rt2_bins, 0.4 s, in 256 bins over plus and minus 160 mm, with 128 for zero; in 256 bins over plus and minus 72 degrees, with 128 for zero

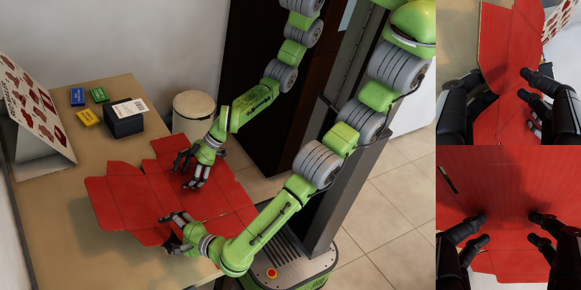R 511 -64 27, 55 -1 -84, 2 100 0, 59, tips 18 -38 146, 18 37 146, -18 38 147, -18 -38 147. L 649 108 55, 36 -84 -41, -24 -51 83, 31, tips 19 23 146, 18 -23 146, -18 -24 147, -18 22 147. Base. Camera 937 717 1062, -40 -59 -70, -87 47 11

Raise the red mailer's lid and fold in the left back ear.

0 128 128 128 128 128 128 127 128 128 128 128 129 128 128 128 128 128 128 128 112 130 145 136 102 98 223 128 128 128 128 128 128 128 129 128 128 128 128 128 128 128
